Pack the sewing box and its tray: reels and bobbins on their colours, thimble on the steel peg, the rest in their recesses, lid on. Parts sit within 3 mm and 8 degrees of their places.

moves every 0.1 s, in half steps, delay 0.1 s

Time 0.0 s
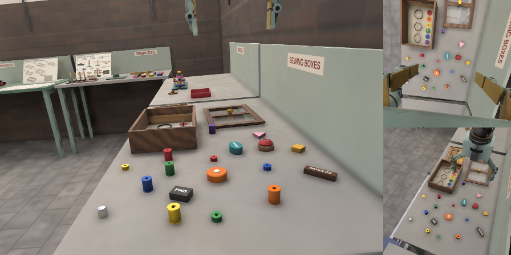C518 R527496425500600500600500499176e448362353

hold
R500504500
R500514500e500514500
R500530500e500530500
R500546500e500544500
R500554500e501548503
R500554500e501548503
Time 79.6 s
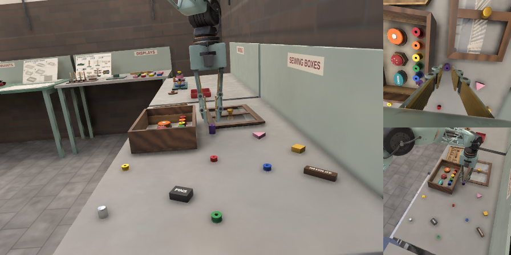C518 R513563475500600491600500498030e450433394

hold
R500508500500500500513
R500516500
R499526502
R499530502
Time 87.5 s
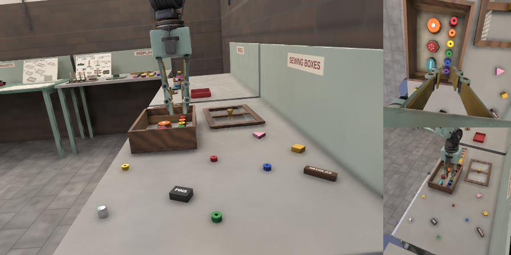C518 R485549466500600492600500498030e432401392

B540501500
B525500500
hold
hold
hold
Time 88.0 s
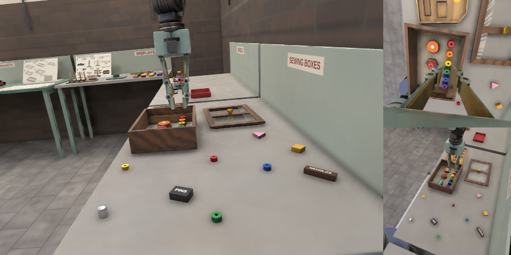C518 R484549481500600490600500498030e431401405

hold
hold
hold
R499500504
R498500510
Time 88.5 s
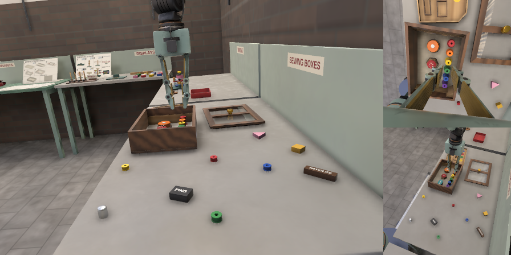C518 R484549480500600491600500498030e431401404

R496502526
R494504545
R488506572502496501500
R484506594504494500500
R480508610504494500500
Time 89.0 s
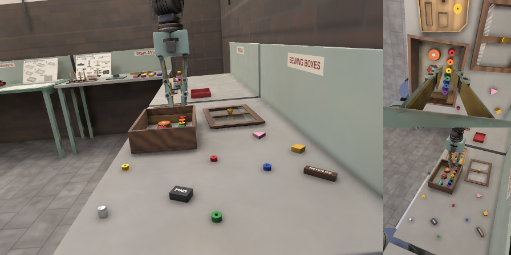C518 R483550492499600491600501500030e431405409

R480508616504494500500
R479510620506492500500
R479510620509492499500
R479510618509492499500
R481512619509492499500
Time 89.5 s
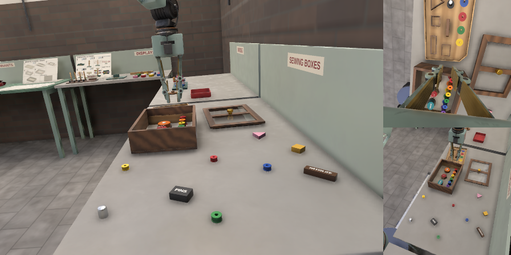C518 R477552521500600494600501506030e429422426

R481520619509492499500
R480526616509492499500
R483536603509494499500
R486544582508496501500
R494544551506498500500
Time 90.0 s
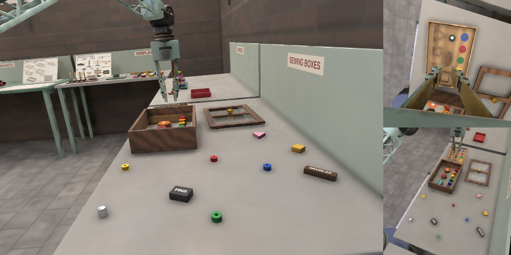C518 R471559550500600497599501512030e427451446

R498538527
R498524510
R501512503
hold
hold
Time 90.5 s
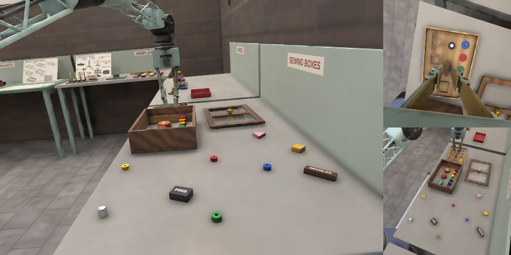C518 R470565554500600499599500513030e427456448

hold
R499500502
hold
R499506502
R500512500
R500522500
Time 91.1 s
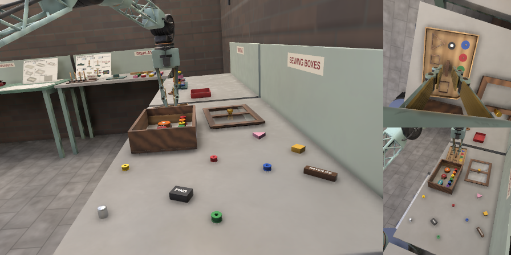C518 R470565554500600500599500513030e427455447

R500528500
R500528500
R500522500
R500512500
R500508500
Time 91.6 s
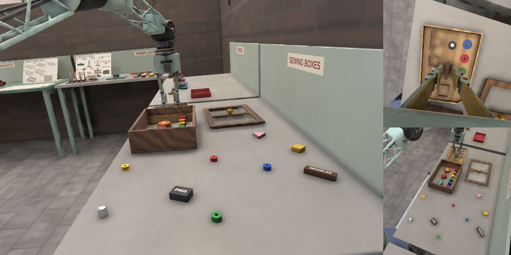C518 R470571554500600500599500513030e427458448

hold
hold
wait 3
R500500500500500500470
hold
hold
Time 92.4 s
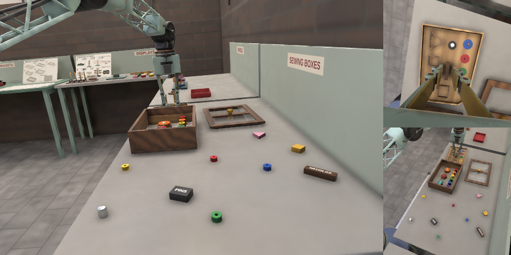C518 R470572554500600500599500513030e427458448

hold
hold
hold
R500496500
R500492500
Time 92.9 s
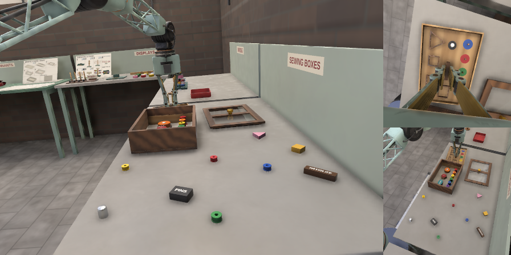C518 R470572554500600500599500513011e427458448

R500480500
R500464500
R501440498500502500500
R500412496
R499394491500504500500
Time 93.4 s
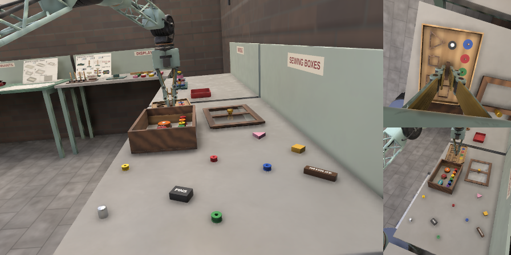C518 R470563554500600500599500512011e427455447

R500390487500504500500
R500412478500504500500
R501444464
R500472442499504502500
R501490417497504501500
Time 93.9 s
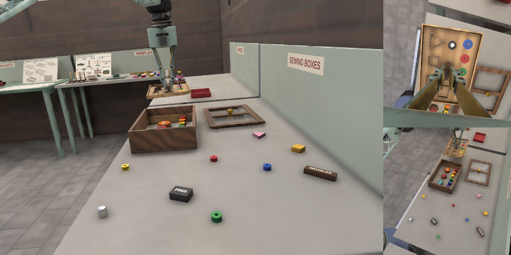C518 R471542546500600501600500509011e425436438

R501496396497506501500
R500498385497506501500
R502498381497506501500
R500498380
R501500379495504502500
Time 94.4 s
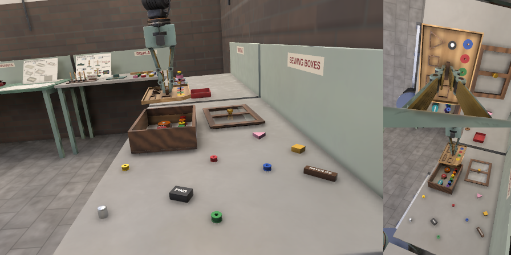C518 R471542521501600502600499504011e424415422

R500502380495506502500
R502504381496506500500
R503508379496506500500
R502512387
R502520403495504502500
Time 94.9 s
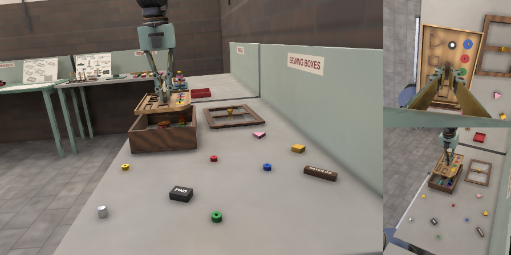C518 R472544490501600503600499499011e423396403

R501526428
R502528460
R499522485
R501516498
R500506500
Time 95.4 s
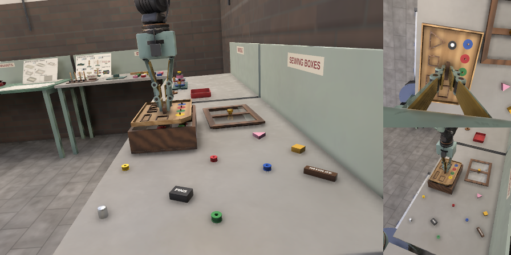C518 R472550477500600500600500498011e424393397

hold
hold
hold
hold
R502502501
R500506500
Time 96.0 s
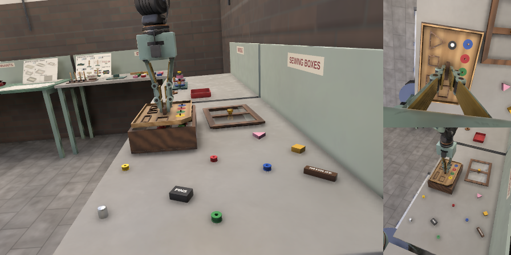C518 R472551477500600500600500498011e424393397

R499508502
R499508502
R500510500
R500510500
R500510500
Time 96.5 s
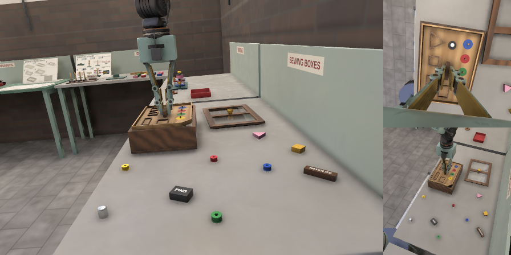C518 R472553477500600500600500498011e425394399

R500510500
R500510500
R500510500
R500510500
R500510500
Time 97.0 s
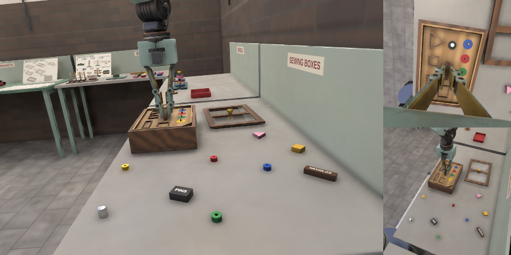C518 R472556477500600500600500498011e426395400

R500508500
R500508500
R500510500
R500510500
R500510500
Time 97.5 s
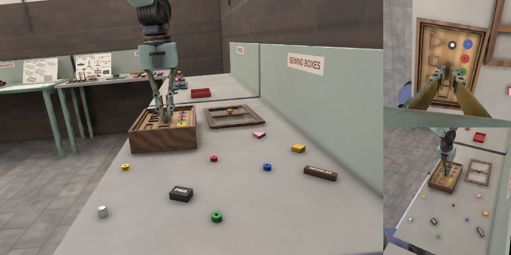C518 R472559477500600500600500498011e427396401

R498508499
R498506499
hold
hold
R500502500500500500533
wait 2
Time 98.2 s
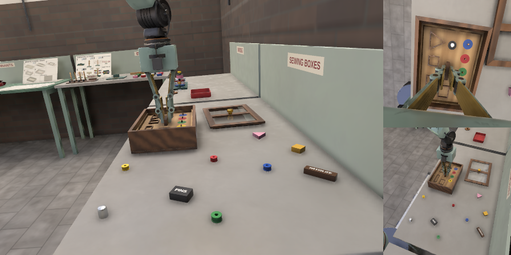C518 R472560477500600500600500498011e427397402

hold
hold
hold
hold
hold
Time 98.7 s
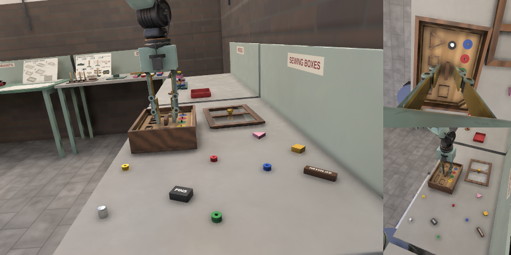C518 R472561477500600500600500498045e427397402

R500498500
R500494500
R500484500
R500468500
R512448496
R533434491500498500500
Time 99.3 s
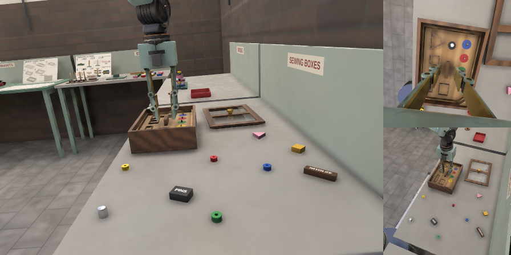C518 R473554477500600500600500498045e426394399

R564438483500494500500
R592456477500490500500
R609480472500488500500
R614498468500488500500
R614510468498488499500
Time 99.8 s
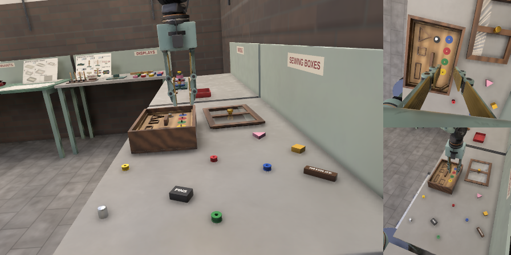C518 R492545472500600500600500506045e432394393

R616514469499488497500
R616518471499486497500
R614518468501486498500
R616522469501488496500
R614526470501488496500
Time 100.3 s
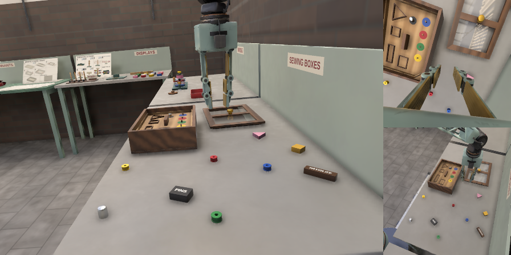C518 R521548465498600500598502518045e450403392

R609532470500488496500
R607544472500488496500
R592554477500490496500
R571566482501492496500
R545564489
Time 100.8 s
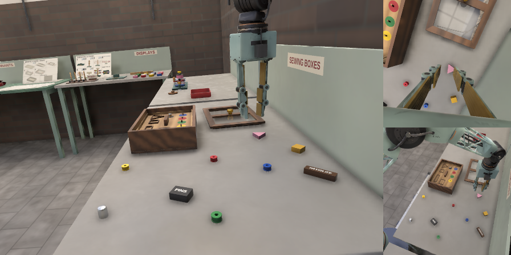C518 R549560458498600500596502528045e470420392

R524550494
R507532498
R500520500500498496500
R498510499
hold
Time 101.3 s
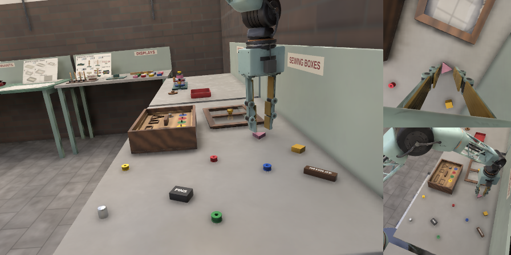C518 R552568457500600500596500529045e474424392

hold
hold
R502506501500502500511
R502512501
R500518500500500500500
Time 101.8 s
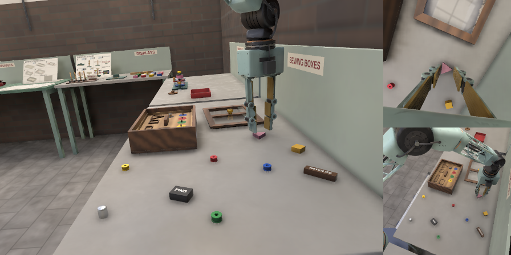C518 R552569457500600500596500529045e473424393

R500520500
R499516502
R500510500
hold
R500500500
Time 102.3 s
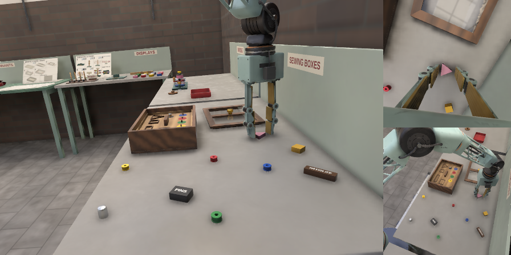C518 R552573457500600500596500529056e474426394

hold
hold
R500500500500500500472
hold
hold
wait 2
